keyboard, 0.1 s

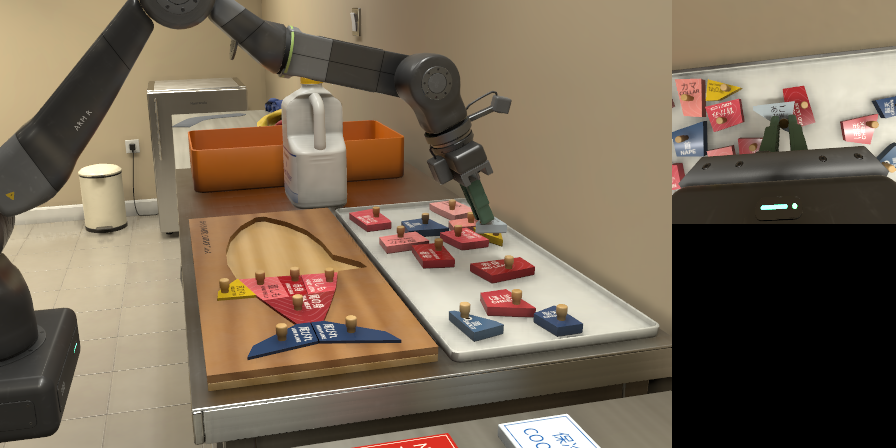R 218 320 1072, 40 91 9, 21 0 -98, 12. Base. Camera 417, -1 30 95, 100 2 0

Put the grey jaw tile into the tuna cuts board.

> a24 w12 x12
